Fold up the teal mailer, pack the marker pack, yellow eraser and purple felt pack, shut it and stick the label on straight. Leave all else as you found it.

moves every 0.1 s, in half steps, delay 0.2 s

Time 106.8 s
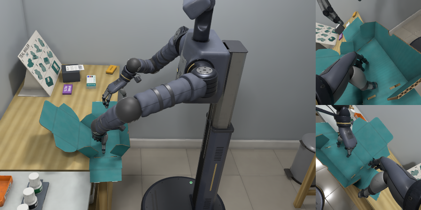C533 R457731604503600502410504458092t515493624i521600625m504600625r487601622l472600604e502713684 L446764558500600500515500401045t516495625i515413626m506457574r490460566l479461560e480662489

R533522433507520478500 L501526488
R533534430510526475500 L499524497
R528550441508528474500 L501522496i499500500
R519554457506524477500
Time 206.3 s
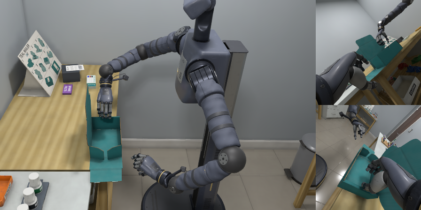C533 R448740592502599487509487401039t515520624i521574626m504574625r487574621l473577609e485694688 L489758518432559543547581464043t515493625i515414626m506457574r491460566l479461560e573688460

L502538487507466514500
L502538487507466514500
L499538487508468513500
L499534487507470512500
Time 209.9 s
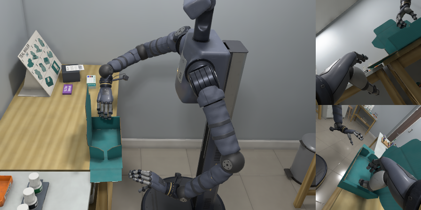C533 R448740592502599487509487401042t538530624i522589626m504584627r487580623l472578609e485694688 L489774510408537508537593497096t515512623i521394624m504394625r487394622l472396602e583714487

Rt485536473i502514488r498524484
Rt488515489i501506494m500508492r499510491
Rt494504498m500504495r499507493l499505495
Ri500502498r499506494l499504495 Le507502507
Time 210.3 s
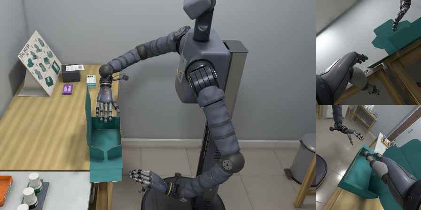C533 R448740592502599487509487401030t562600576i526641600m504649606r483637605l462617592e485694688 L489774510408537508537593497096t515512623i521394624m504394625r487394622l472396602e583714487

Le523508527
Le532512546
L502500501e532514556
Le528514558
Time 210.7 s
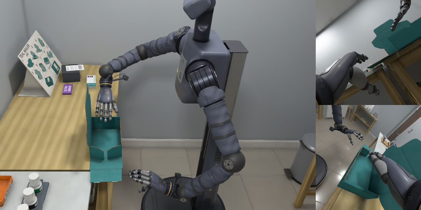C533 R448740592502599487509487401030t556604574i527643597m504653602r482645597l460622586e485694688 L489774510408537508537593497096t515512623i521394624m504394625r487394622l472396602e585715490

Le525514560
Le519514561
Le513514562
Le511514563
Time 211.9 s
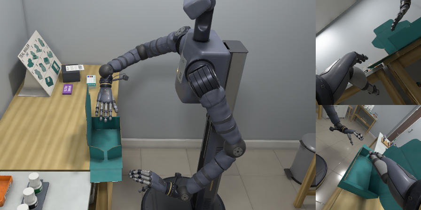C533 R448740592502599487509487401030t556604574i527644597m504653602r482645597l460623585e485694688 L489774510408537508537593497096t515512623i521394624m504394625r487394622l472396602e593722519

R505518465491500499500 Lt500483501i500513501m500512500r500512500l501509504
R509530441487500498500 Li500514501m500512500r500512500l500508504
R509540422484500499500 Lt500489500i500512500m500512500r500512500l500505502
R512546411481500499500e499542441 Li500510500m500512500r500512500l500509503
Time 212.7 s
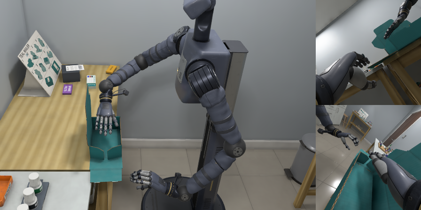C533 R451751570504596471509471405030t556604574i527644597m504653602r482645597l460623585e485705673 L489774510408537508537593497060t515490624i521415625m504414625r487415622l472410609e593722519

R505548475 L500502500t499508500i500501500m500504500
R502538494 L493510500501500503500e485508494
R498532506 L483520500502500508500t500506500i500498500e464518485
R496518517 L472532498501500513500e437530489
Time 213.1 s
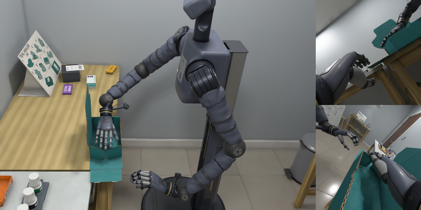C533 R452762558504594467509467406030t556604574i527644597m504653601r482645597l460623585e487712662 L489774510408537508537593497050t515483624i521419626m504417625r487416622l472415609e593722519

R496510524500500500500r500498502 L467540495502500516500e420536497
R497508529r499497504 L468534498500500514500e422532501
R498508528r498496505 L474526499500498510500e434522501
R497506519i502498503r497496505 L469514499e451512501
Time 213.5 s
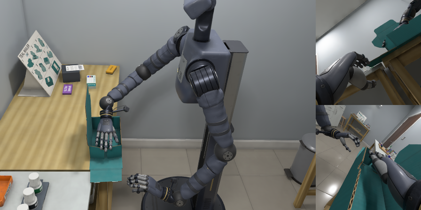C533 R452766560503594466509465407031t556604574i526645595m504653601r484647594l460623585e489713663 L484780510405529508529596498057t515489624i521417626m504417625r487416622l472415609e581728517

R499506509i503497503 L463504497e468508498
Ri503498503r496495505 L462486496499498497500e499502502
Ri504498502r495495506 L469468496499494494500e529496507
Ri503497503r495494507 L483444503500494493500e559484501
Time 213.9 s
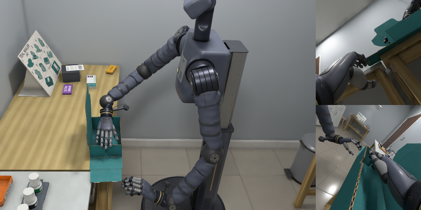C533 R452766564503594465509465407031t556604574i525646594m504653601r485647595l460623585e490713665 L477783509403524507524597498057t515489624i521417626m504417625r487416622l472415609e569731517

Ri503496504r495494507 L494428508500498493500e576472484
Ri504496504r494494506 L499420516500502490500e575468478
Ri504496504 L495422521500506490500
Ri504497502r494495505 L493424529500510490500
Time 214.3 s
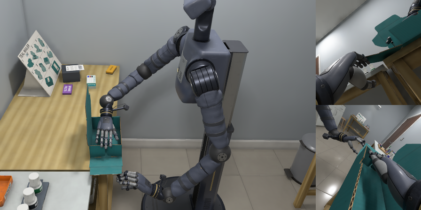C533 R452766564503593464509464407030t556604574i525644596m504653601r484646597l460623585e490713665 L473773510404529504529596499057t515489624i521417626m504418625r487416622l472415609e580728516

Ri505498501 L491426538498512489500
Ri505498501r495496504 L490432547497516486500
Ri505498500 L490440551498520484500
Ri505499499 L490450551497522483500i501498500
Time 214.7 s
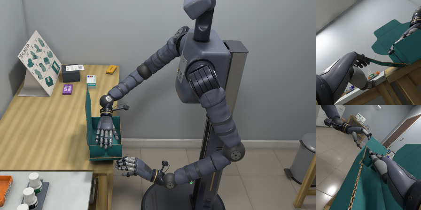C533 R451765564503593464509463407030t556604574i526643597m504653601r482644598l460623585e490713665 L472757516408537510537593496057t515489624i521418626m504417625r487416622l472415609e592721512

Ri505500498 L490458547497520486500
Ri505500497r496497503 L493474529498512492500
Ri504501496 L496492509499506497500
Ri504501496 L500516483501498503500i500499499
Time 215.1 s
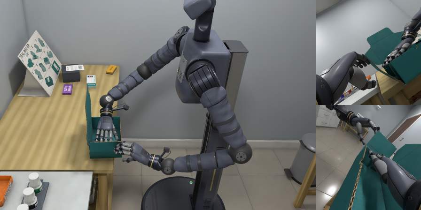C533 R451765564503593464509463407030t556604574i527644597m504653601r482644598l460623585e490713665 L471746527415548522547588488057t515489624i521417626m504417625r487416622l472415609e595716503

Ri503502495 L504534462501494506500
Ri501502496 L507546447502490508500
Ri500499500 L506550444502490508500
Ri497498504 L505544450503490507500
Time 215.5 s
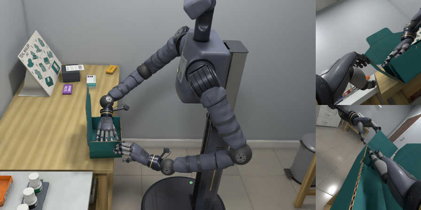C533 R452766564503593464510464407031t556604574i531646592m504653601r481646596l460623585e490714665 L471748525415548522546588488057t515489624i521417625m504417625r487416622l472415609e594716502

Ri496498505r498494506 L504534462501492506500i500500501
Ri496498505 L502520479
Li500501501
Rr499495506 Li500501500
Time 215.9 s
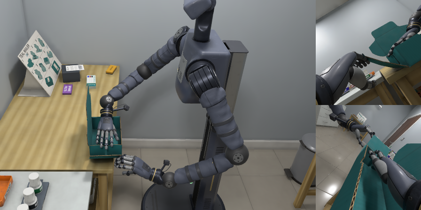C533 R452766564503594465510465407031t556604574i529646592m504653601r481646596l460623585e490713665 L472757514411542517542591492058t515489624i521416625m504417625r487416622l472415609e591719504

Ri499498504r499495506
Ri499497504
Ri499496506
Ri500496505r499495505
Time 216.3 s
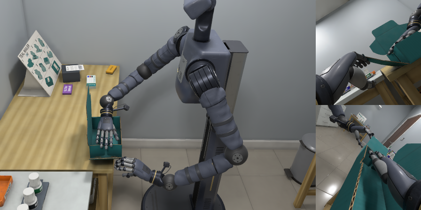C533 R452766564503593465510464407031t556604574i526646593m504653601r482645597l460623585e490713665 L472758513411542516541591492057t515489624i521417625m504417625r487416622l472415609e591719504

Ri500496506
Ri500493508
Ri501493508
Ri501494506r499497503 Li500499500
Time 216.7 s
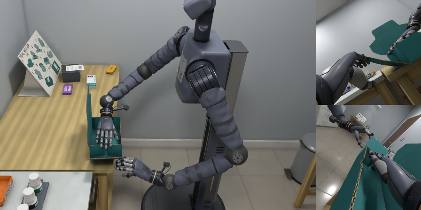C533 R452766564503593464510464407030t556604574i525645596m504653601r482643599l460623585e490713665 L472758513411542516541591492057t515489624i521418625m504417625r487416622l472415609e591719504

hold
Ri502495505
Ri502497503r498498502 L497502498
hold
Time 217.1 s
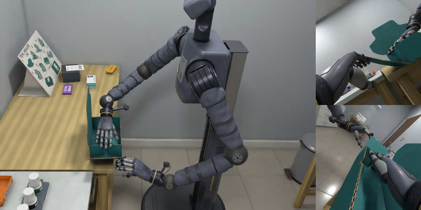C533 R452766564503593464509464407029t556604574i526643598m504653601r483643599l460623585e490713665 L472758513411542516542591492057t515489624i521417625m504417625r487416622l472415609e591719504

Rr498498502 L497500501
Ri502497503
hold
Ri502497503r498498503
R499500504 L499496502
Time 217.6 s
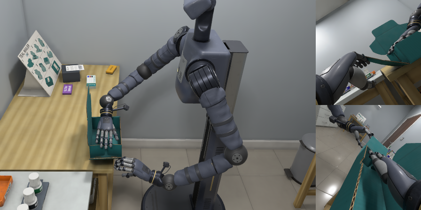C533 R452766564503593464509464407030t556604574i526643597m504653601r483644598l460623585e490713665 L472758513411542516541591492057t515489624i521417625m504417625r487416622l472415609e591719504

R499482509 L499490509i500501500
R496470524510500500500r498499501 L500488510
R494462544516500501500i501500500r499499500
R493464563523500501500i499502498r501501498
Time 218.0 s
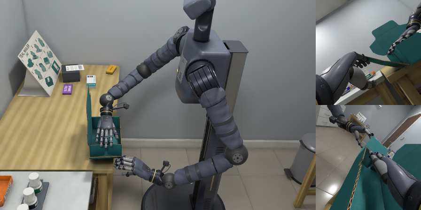C533 R451764565503594466509466406028t556604574i528641599m504653601r481643600l460623585e489713666 L472757514411542516542591492057t515489624i521417625m504417625r487416622l472415609e591719504

R491468574531500501500i499503497r501501498 L500500500i500499500
R489474577535500502500r501502498e475446544
R490482573537500503500i499501499e476448535
R492498562535500502500
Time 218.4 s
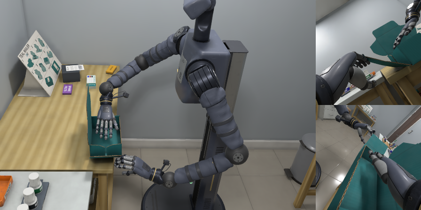C533 R450756580502599484509484402029t556604574i527643597m504653601r482644598l460623585e486704676 L472756515411542516542591492057t515489624i521418625m504417625r487416622l472415609e592719504

R495518547534500504500
R498532532532500502500
R497536519526500501500
R498536511518498502500
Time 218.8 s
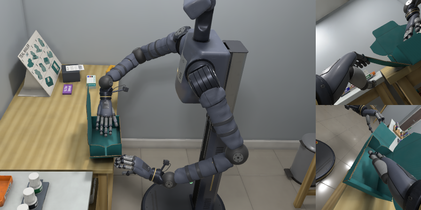C533 R448758593499600510509510401030t556604574i527643597m504653601r482645597l460623585e481696680 L472756515411542516542591492057t515489624i521417625m504417625r487416622l472415609e592719504

R499536504509498501500
R502534501
R502532501
R502524501 L499492509
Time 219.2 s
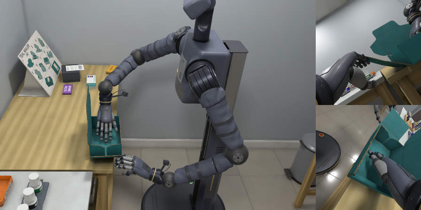C533 R447766595498598521510521403030t556604574i527643597m504653601r482645597l460623585e480697677 L472756515411542516542591492057t515489624i521417625m504417625r487416622l472415609e592719504

R502516501m500499502 L497480522499504497500
Rm500499502 L494466537499508494500
Rm500498503 L491454549498510492500
Rm500496505 L487454561498516489500
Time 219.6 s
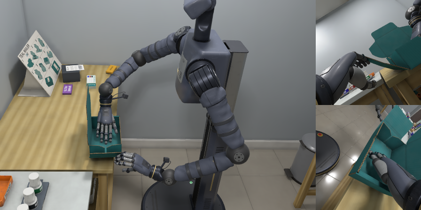C533 R447768595498598518510518402032t556604574i527643597m504657597r482645597l460623585e481699676 L472753518412543518543590491057t515489624i521417625m504417625r487416622l472415609e592718504

Rm500495506 L486460568496522488500
R503508499507500500500m500495507 L484468566496526488500
L483476561495532489500
Rm500493509 L482484548495536489500
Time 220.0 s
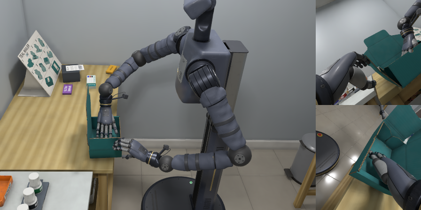C533 R447769595498598518510518402032t556604574i527643597m504658596r482645597l460623585e481699676 L469744532419551528548586483057t515489624i521418625m504417625r487416622l472415609e593716499

L481492531495536489500
Rm500492509 L480500518494536491500
Rm500492510 L481504514494538491500
Rm500491510 L478506514494538491500i501498500
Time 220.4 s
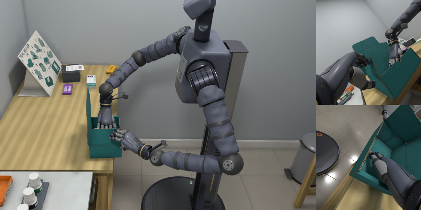C533 R447768595498598518509518402032t556604574i526643597m504657597r482645597l460623585e481699676 L466742542432558545548581468057t515489624i521418625m504417625r487416622l472415609e580712481

Rm501489512 L478508514491536492500
L477510513491536492500
Rm501489512 L476512510491536492500
L474514506488536492500
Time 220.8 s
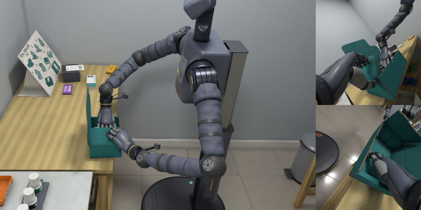C533 R447768595497598518510518402031t556604574i526643597m504656599r482645597l460623585e481699676 L463743545450564558542576451057t515489624i521417625m504417625r487416622l472415609e559702466

Rm501489512 L473518504486536493500
L473518504484534492500i499500500
L473518504480532491500
Rm501487512 L473516504475528490500i499502500
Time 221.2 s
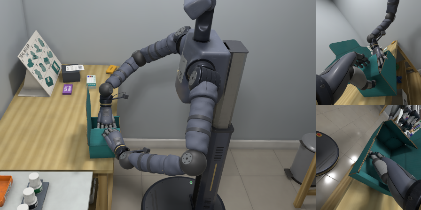C533 R447768594497598517510518402031t556604574i526643597m504656600r482645597l460623585e481699676 L458747546470572563530570435058t515489624i522415625m504417625r487416622l472415609e539696462

Rm501487513 L475514505471522490500
Rm501488512 L478510504468516490500
Rm501487513 L481508504465512491500i500501500m499501500
L483508500464510493500
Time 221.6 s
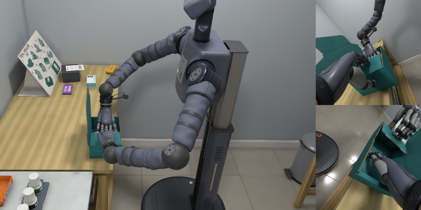C533 R447768594497598517510517402030t556604574i526643597m504655600r482645597l460623585e481699676 L454750547487584552521554418058t515489624i521416625m504416625r487416622l472415609e524690463

L486508500462508491500
Rm501486513 L488506499466504494500
Rm501486514 L488504499472502495500m500502500
L493504500481502497500
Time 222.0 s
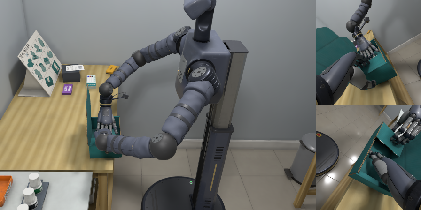C533 R447768594497598517510517402030t556604574i526643597m504655600r482645597l460623585e481699676 L451752546495596529517529406058t515489624i521417625m504416625r487416622l472415609e512681464

Rm501486514 L496502499489500498500
Rm501485514
R500512507 Lm500503500
hold
